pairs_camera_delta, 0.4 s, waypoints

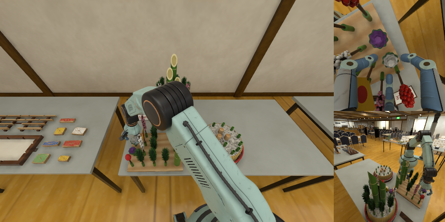R -209 173 788, -12 72 69, -56 -62 55, 60, tips 0 -38 147, 33 19 147, -33 19 147. Base. Camera 817, 0 -68 -73

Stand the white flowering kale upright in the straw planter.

position x=-2 y=+2 z=+9 rotation rx=+0.2 ry=-0.1 rz=+0.1 grip=-10 thumb thumb_x=+0 thumb_y=+5 thumb_z=+0 index index_x=-5 index_y=-3 index_z=+0 middle middle_x=+5 middle_y=-3 middle_z=+0
